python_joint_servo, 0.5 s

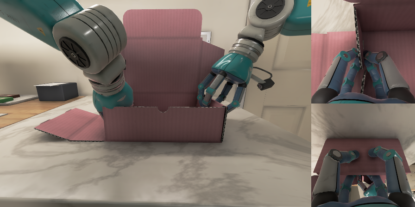R joints 80 49 -66 93 -75 70 98, 491 -88 55, -3 46 -89, -76 57 32, 19, tips 0 -19 122, 22 0 123, 0 14 120, -14 0 120. L joints 103 44 -103 120 -128 76 66, 492 137 19, 63 11 -77, 60 -69 40, 1, tips 0 7 123, 9 0 124, 0 -7 123, -8 0 123. Torso joints 375. Base. Head 6 15. Camera 169 10 145, 96 10 -26, 10 -99 0
right.servo_j([1.405, 0.847, -1.153, 1.619, -1.316, 1.226, 1.712])
right.gripper.move(0.019)
right.move_thumb(0.000, -0.019, 0.122)
right.move_index(0.022, 0.000, 0.123)
right.move_middle(0.000, 0.014, 0.120)
right.move_ring(-0.014, 0.000, 0.120)
left.servo_j([1.791, 0.768, -1.789, 2.095, -2.227, 1.329, 1.156])
left.gripper.move(0.001)
left.move_thumb(0.000, 0.007, 0.123)
left.move_index(0.009, 0.000, 0.124)
left.move_middle(0.000, -0.007, 0.123)
left.move_ring(-0.008, 0.000, 0.123)
torso.move(0.375)
base.move(0.000, 0.000, 0.000)
head.move(0.103, 0.261)

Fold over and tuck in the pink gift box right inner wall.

right.servo_j([1.546, 0.732, -1.286, 1.551, -1.415, 1.396, 1.828])
right.gripper.move(0.000)
right.move_thumb(0.000, 0.000, 0.111)
right.move_index(-0.011, 0.000, 0.103)
right.move_middle(0.000, -0.010, 0.105)
right.move_ring(0.010, 0.000, 0.105)
left.servo_j([1.781, 0.756, -1.801, 2.093, -2.251, 1.333, 1.167])
left.gripper.move(0.000)
left.move_thumb(0.000, -0.002, 0.118)
left.move_index(-0.006, 0.001, 0.115)
left.move_middle(0.001, 0.007, 0.116)
left.move_ring(0.006, 0.001, 0.115)
